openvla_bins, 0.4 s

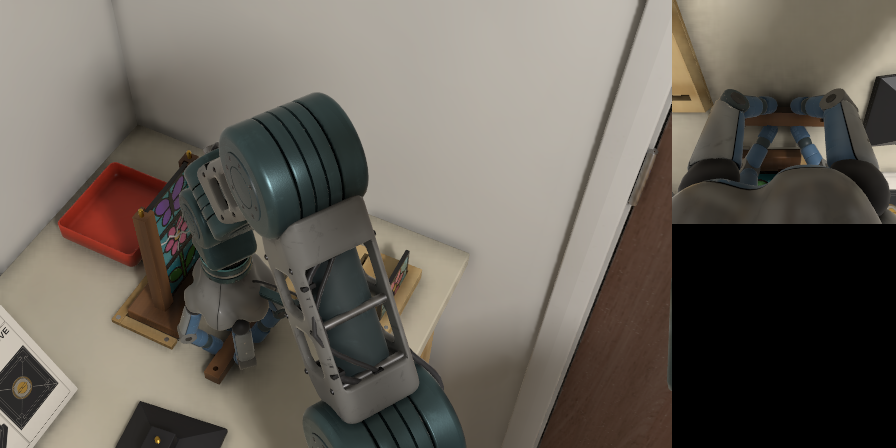R -130 149 1226, -1 63 77, -95 24 -21, 33, tips 0 -26 157, 25 0 156, 0 27 157, -26 0 157. Base. Camera 1064, 1 -63 -77

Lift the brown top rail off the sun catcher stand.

128 128 128 128 128 128 88 128 118 128 137 128 130 128 137 128 119 128 128 128 128 128
